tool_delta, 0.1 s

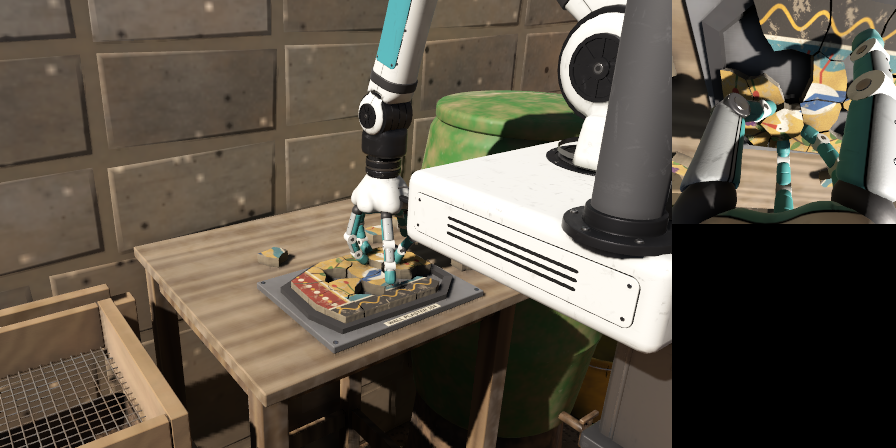R 83 440 956, 0 100 0, -97 0 22, 44, tips 0 -29 147, 102 -33 138, 17 25 147, -19 24 147, -101 -33 138. Base. Camera 488, 0 37 93, 100 -1 0

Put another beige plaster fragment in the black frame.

R500500501500500500501t500499500i500500500m500501500r500501500l500500500
